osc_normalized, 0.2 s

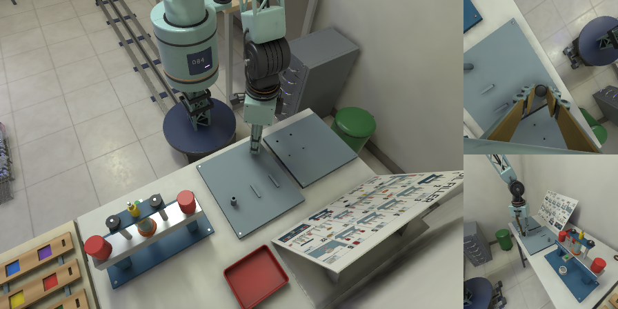R 709 -74 38, 0 0 -100, -76 65 0, 32. Base. Camera 1126 -412 764, -48 28 -83, 51 86 0

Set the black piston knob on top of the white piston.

[-0.001, 0.001, 0.031, 0.000, 0.000, 0.000, 0.71, 0.000, 0.000, 0.000]
